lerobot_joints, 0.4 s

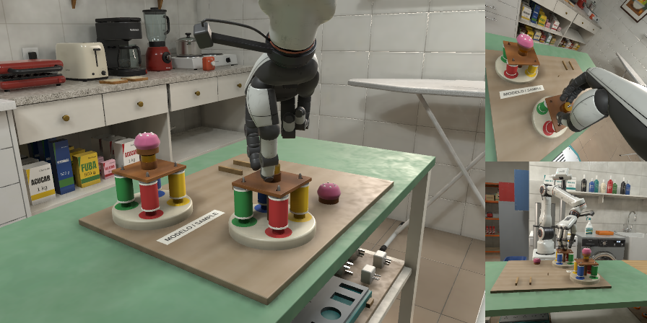R joints -30 -6 119 -63 77 74, 508 109 134, 1 -1 -100, 66 -75 1, 32, tips 22 42 176, 34 93 178, 9 98 179, -14 57 94, -31 56 84. Torso joints 370. Camera 156 641 339, 57 -76 -30, -80 -59 -2
{"j1.pos": -29.8, "j2.pos": -6.4, "j3.pos": 119.1, "j4.pos": -62.7, "j5.pos": 76.8, "j6.pos": 73.7, "grip.pos": 24, "thumb_x.pos": 22.2, "thumb_y.pos": 41.7, "thumb_z.pos": 175.9, "index_x.pos": 33.6, "index_y.pos": 93.1, "index_z.pos": 177.7, "middle_x.pos": 9.2, "middle_y.pos": 97.6, "middle_z.pos": 179.3, "ring_x.pos": -14.1, "ring_y.pos": 57.4, "ring_z.pos": 93.7, "little_x.pos": -30.5, "little_y.pos": 55.9, "little_z.pos": 84.1, "t1.pos": 370.3}

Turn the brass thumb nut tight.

{"j1.pos": -28.9, "j2.pos": -10.1, "j3.pos": 122.6, "j4.pos": -62.1, "j5.pos": 76.4, "j6.pos": 72.9, "grip.pos": 22, "thumb_x.pos": 21.3, "thumb_y.pos": 40.2, "thumb_z.pos": 176.1, "index_x.pos": 33.4, "index_y.pos": 92.5, "index_z.pos": 178.2, "middle_x.pos": 8.8, "middle_y.pos": 89.6, "middle_z.pos": 176.5, "ring_x.pos": -14.1, "ring_y.pos": 57.4, "ring_z.pos": 93.8, "little_x.pos": -30.3, "little_y.pos": 56.3, "little_z.pos": 83.3, "t1.pos": 370.3}
